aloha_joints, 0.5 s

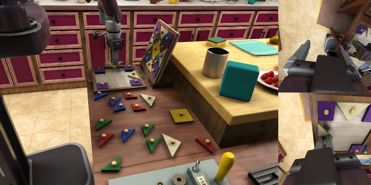R joints -36 61 18 73 0 27 34, 431 81 64, 0 0 -100, 4 -100 0, 12. L joints 14 30 27 93 1 29 -14, 450 283 196, 1 0 -100, 0 -100 0, 94. Torso joints 798. Base. Camera 132 -820 502, 37 74 -55, 91 -42 5
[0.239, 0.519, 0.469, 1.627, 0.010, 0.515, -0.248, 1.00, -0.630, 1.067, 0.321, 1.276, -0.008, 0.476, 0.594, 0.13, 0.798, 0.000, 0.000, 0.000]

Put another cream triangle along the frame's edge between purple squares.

[0.239, 0.519, 0.469, 1.627, 0.010, 0.514, -0.248, 1.00, -0.634, 1.143, 0.320, 1.219, -0.009, 0.459, 0.608, 0.00, 0.798, 0.000, 0.000, 0.000]
